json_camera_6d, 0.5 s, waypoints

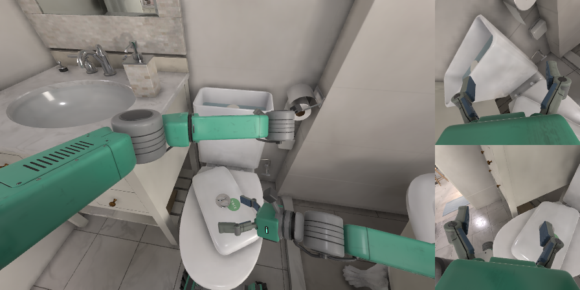R 37 184 470, -85 0 52, 51 -23 83, 116. L 199 -83 650, 18 -15 97, 74 67 -3, 116. Base. Camera 1219, 0 -70 -71
{"right": {"position": [0.037, 0.184, 0.470], "rotation": [-0.118, -0.973, -0.199, 0.509, -0.232, 0.829], "gripper": 0.116}, "left": {"position": [0.199, -0.083, 0.650], "rotation": [0.650, -0.724, -0.230, 0.739, 0.673, -0.032], "gripper": 0.116}, "base": [0.000, 0.000, 0.000]}

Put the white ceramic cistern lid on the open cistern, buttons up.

{"right": {"position": [-0.044, 0.274, 0.548], "rotation": [-0.001, -0.997, 0.074, 0.756, 0.048, 0.652], "gripper": 0.116}, "left": {"position": [0.216, 0.072, 0.749], "rotation": [0.247, -0.969, 0.020, 0.934, 0.232, -0.270], "gripper": 0.116}, "base": [0.000, 0.000, 0.000]}
